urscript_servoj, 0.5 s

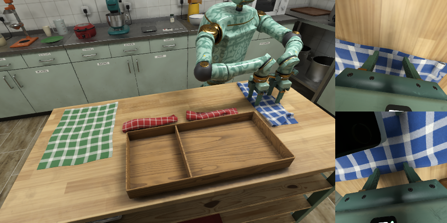R joints 82 51 -76 117 116 -115 41, 457 -219 19, -1 1 -100, 87 -49 -1, 65. L joints 94 -12 -88 60 115 -107 -14, 512 -118 17, 0 -1 -100, 87 -50 0, 67. Torso joints 227. Base. Camera 837 -1034 606, -65 43 -63, 59 81 -6
servoj([1.4354, 0.8924, -1.3226, 2.0491, 2.0251, -2.0060, 0.7242]) # right
rq_move(105) # right
servoj([1.6344, -0.2112, -1.5371, 1.0441, 2.0006, -1.8731, -0.2392]) # left
rq_move(101) # left
set_torso([0.227])
set_base([0.000, 0.000, 0.0000])

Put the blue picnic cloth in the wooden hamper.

servoj([1.4104, 0.8861, -1.3234, 2.0377, 1.9922, -1.9887, 0.7083]) # right
servoj([1.6214, -0.2138, -1.5399, 1.0317, 1.9867, -1.8629, -0.2477]) # left
rq_move(103) # left
set_base([0.000, 0.000, -0.0001])
